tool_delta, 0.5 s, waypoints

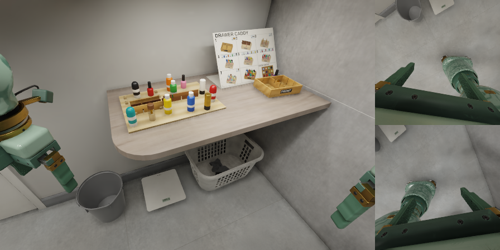R 306 293 131, 1 100 0, 100 -1 4, 110. L -279 293 210, -1 100 0, 95 1 -31, 110. Base. Head 8 38. Camera 1290, 0 62 79, 100 0 0

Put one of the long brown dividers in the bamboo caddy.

R500500500 L500500500 B534463558
